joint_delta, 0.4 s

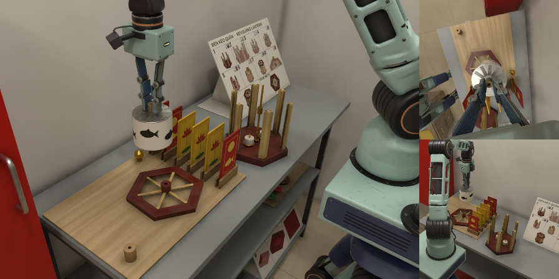R joints -37 29 -20 86 11 66 99, 522 209 1090, 0 1 -100, 99 10 0, 17. Torso joints 405. Base. Camera -48 745 1501, 50 -67 -55, -79 -61 4

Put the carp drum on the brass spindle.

R550409474592475502423493 B500500500
